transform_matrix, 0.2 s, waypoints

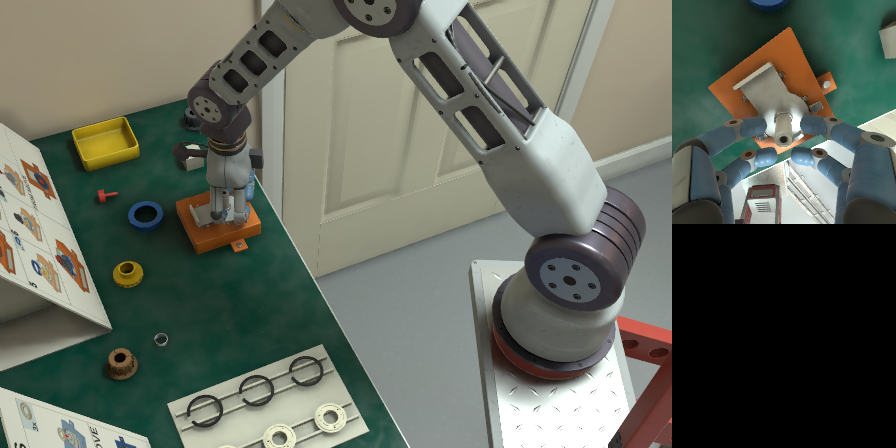R 759 -265 41, -6 0 -100, -8 -100 0, 32, tips 18 -24 130, 18 24 131, -18 15 130, -18 -15 130. Camera 659 692 1165, -5 -64 -77, -100 0 6
matrix: 0.996 -0.076 -0.056 0.759 -0.076 -0.997 0.004 -0.265 -0.057 0.000 -0.998 0.041; gripper: 0.032; thumb: 0.018 -0.024 0.130; index: 0.018 0.024 0.131; middle: -0.018 0.015 0.130; ring: -0.018 -0.015 0.130

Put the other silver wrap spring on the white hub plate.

matrix: 0.995 -0.076 -0.057 0.761 -0.076 -0.997 0.005 -0.259 -0.057 0.000 -0.998 0.072; gripper: 0.034; index: 0.018 0.025 0.130; middle: -0.018 0.022 0.131; ring: -0.018 -0.022 0.130
